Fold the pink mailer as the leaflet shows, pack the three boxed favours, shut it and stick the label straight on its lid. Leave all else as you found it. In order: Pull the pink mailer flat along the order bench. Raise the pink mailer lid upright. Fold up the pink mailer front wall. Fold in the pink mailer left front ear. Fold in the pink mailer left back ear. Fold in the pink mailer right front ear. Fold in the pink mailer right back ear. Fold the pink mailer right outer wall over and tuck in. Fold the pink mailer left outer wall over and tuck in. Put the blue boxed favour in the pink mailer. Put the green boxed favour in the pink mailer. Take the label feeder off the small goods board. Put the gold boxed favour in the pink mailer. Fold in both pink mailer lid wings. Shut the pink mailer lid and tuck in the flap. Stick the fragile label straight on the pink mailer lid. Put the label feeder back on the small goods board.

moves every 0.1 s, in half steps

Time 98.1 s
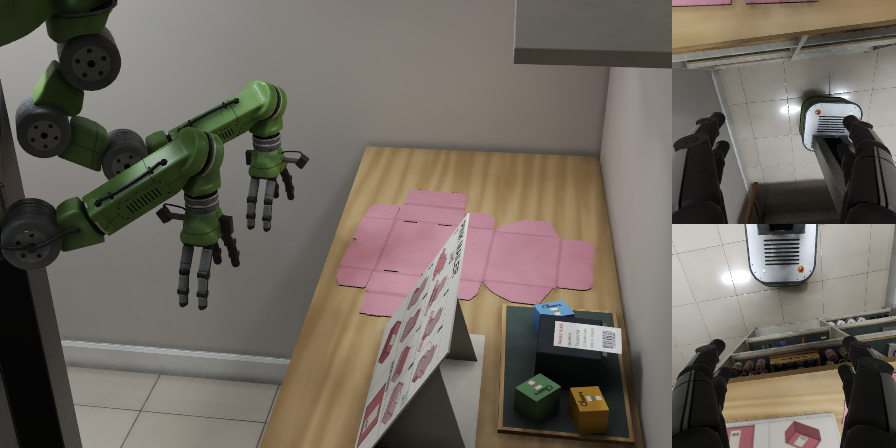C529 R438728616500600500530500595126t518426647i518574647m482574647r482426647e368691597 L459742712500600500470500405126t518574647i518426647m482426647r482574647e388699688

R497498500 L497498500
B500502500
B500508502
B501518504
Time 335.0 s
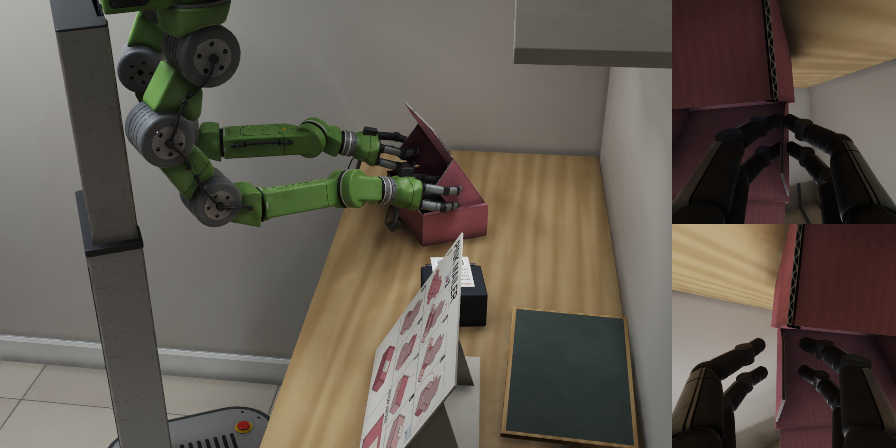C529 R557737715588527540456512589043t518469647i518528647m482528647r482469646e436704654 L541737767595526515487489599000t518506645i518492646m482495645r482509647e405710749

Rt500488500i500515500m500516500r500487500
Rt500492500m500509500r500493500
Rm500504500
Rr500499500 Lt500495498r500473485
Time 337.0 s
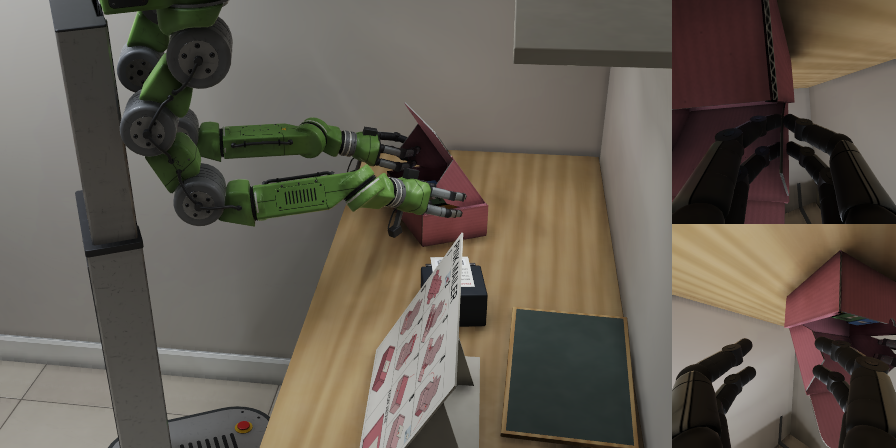C529 R554730694569544558433508574070t518457647i518543647m482542647r482457646e431704654 L541737767595526515487489599000t519506645i518492646m482495645r482509647e406710749

R532448461513532537500 Lt499496498i501521489m501507497
R525438477523554542500 Li501521489
R525434482524560540500 Lm501506497
R524430499524562540500 Lt500496498m501506497
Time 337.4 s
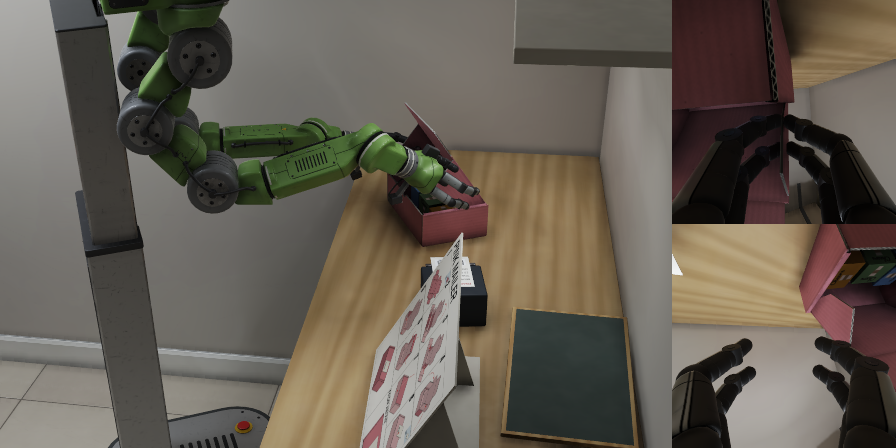C529 R559718689573557539466480592070t518457647i518543647m482542647r482457646e438697655 L541737767595526515487489599000t518506645i518492646m482495645r482509647e406710749

R523426522527562540500 Lm501506497
R523420545527562540500
R502494496501502499500 L499500499500500500500
R500494497
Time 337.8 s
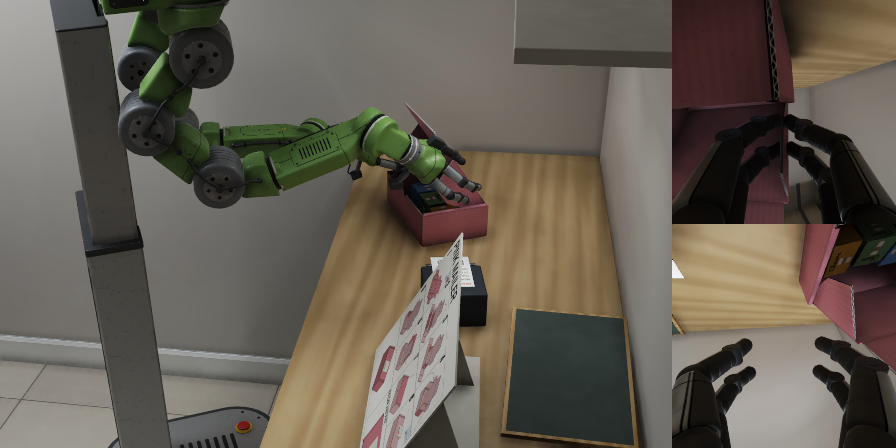C529 R561716689573559535474476593070t518457647i518543647m482542647r482457646e440695655 L541737767595526515487490599000t518506645i518492646m482494645r482508647e406710749

hold
hold
hold
R513484507505512509500 Li501522488
R528468515511524517500 Li501522488
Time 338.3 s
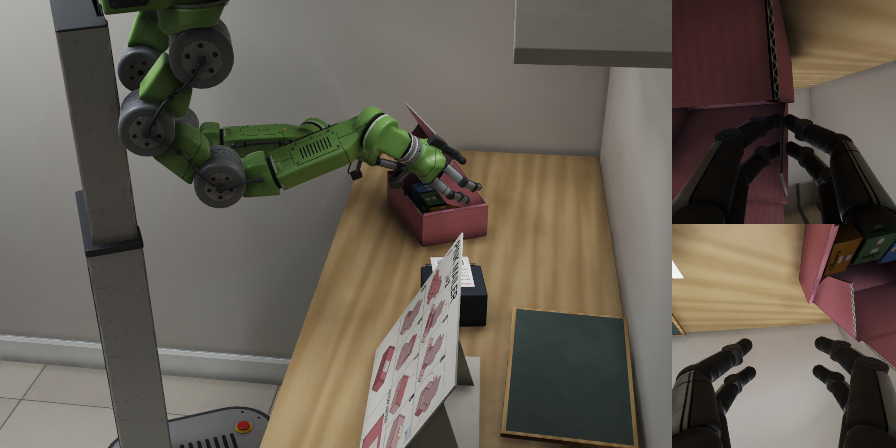C529 R562715690573560534477474594070t518457647i518543647m482542647r482457646e442694656 L541737767595526515487490599000t518506645i518492646m482494645r482508647e406710749

R536458518514530520500 Li501522488
R535460519514532520500 Li501522488
R529460522514532520500 Li501522488
R523460525514530520500 Li501522488
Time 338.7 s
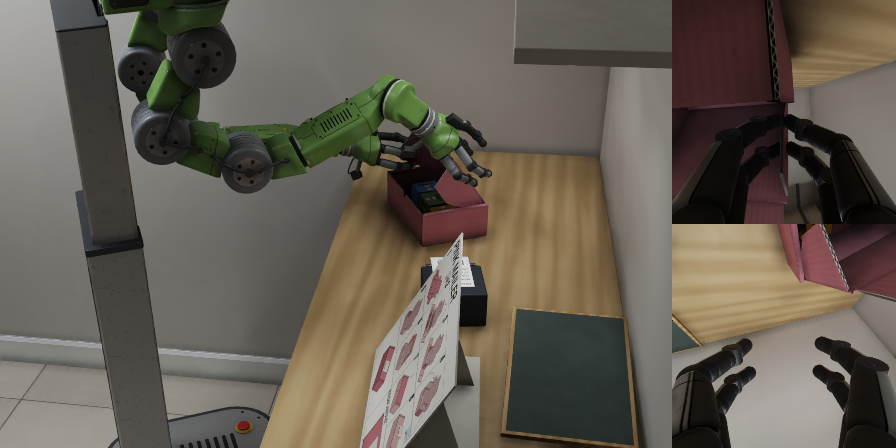C529 R569707694570567524503464593070t518457647i518543647m482542647r482457646e454688659 L541737767595526515487490599000t518506645i518492646m482494645r482508647e406710749

R513458529514530520500 Li501522488
R505458534514530520500 Li501522488
R499458537514532520500e547468530 Li501522488
R499458537512532522500e550468533 Li501522488
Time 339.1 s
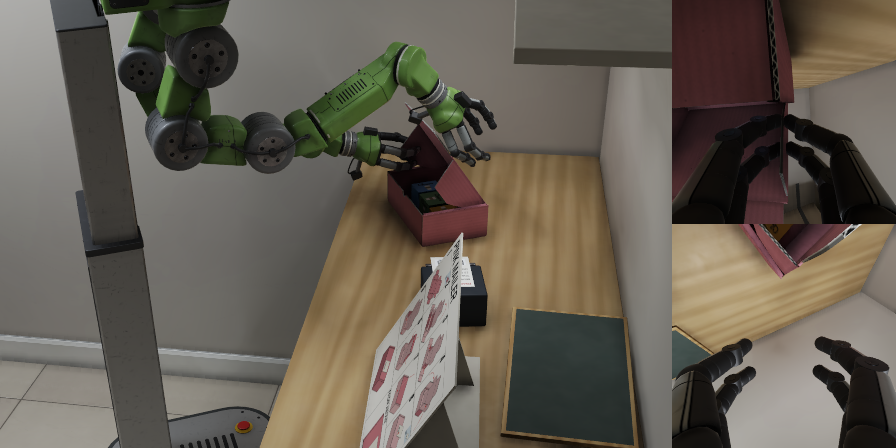C529 R571700699565574517525458587070t518457647i518543647m482542647r482457646e464681665 L541737767595526515487490599000t518506645i518492646m482494645r482508647e406710749

R499456537514530520500e551466534 Li501522488
R499458537514530520500e550464535 Li501522488
R496468539514530520500 Li501522488
R493474545514532520500 Li501522488
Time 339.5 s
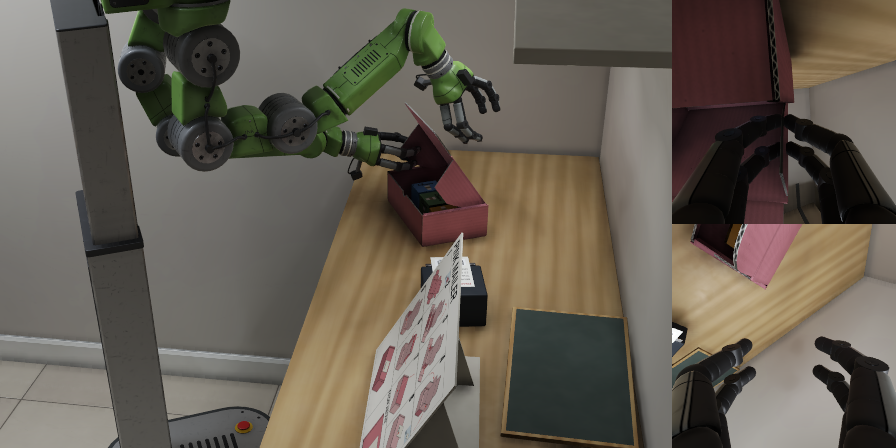C529 R571692707556582511550456575070t518457647i518543647m482542647r482457646e474674672 L541737767595526515487490599000t518506645i518492646m482494645r482508647e406710749

R487490553515532522500
R483500560514530520500
R483508563514530520500 Lm500507497
R481508565514530520500
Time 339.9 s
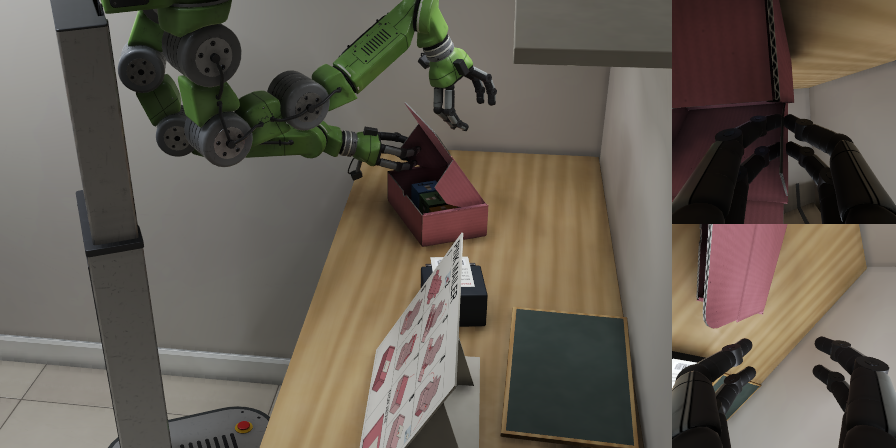C529 R568691720544589507574459554070t518457647i518543647m482542647r482457646e479665679 L541737767595526515487490599000t518506645i518492646m482494645r482508647e405710749

R480508563514530520500
R481508562515530519500
R484508553514528517500
R486506543511522514500
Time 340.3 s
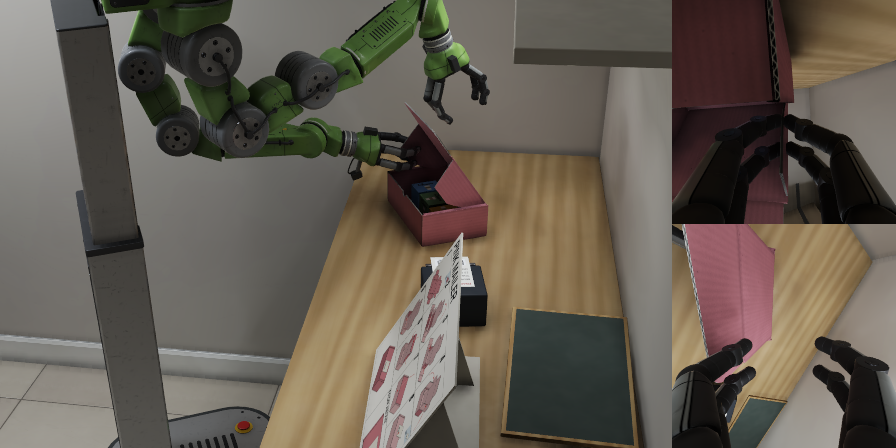C529 R564693732534594508587466535070t518457647i518543647m482542647r482457646e483658686 L541737767595526515487490599000t518506645i518492646m482494645r482508647e405710749

R491502525507512507500
R494498508503504503500
hold
hold
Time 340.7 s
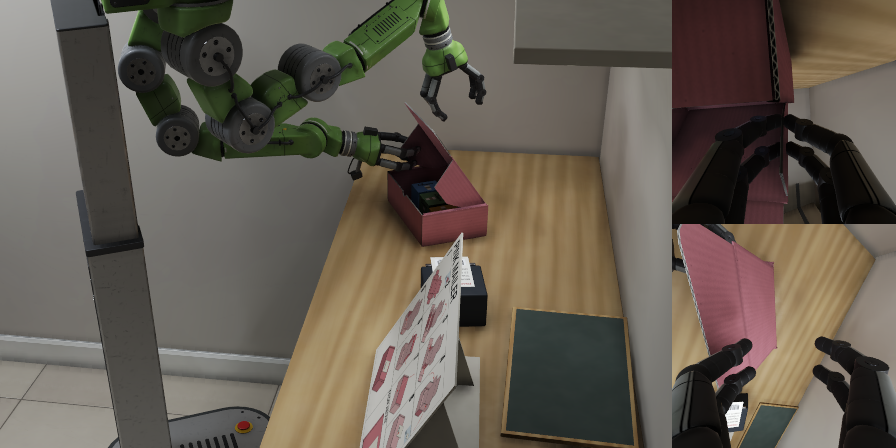C529 R563693736529595508591469527070t518457647i518543647m482542647r482457646e484656688 L541737767595526515487490599000t518506645i518492646m482494645r482508647e405710749

hold
hold
R480510494
R464522488
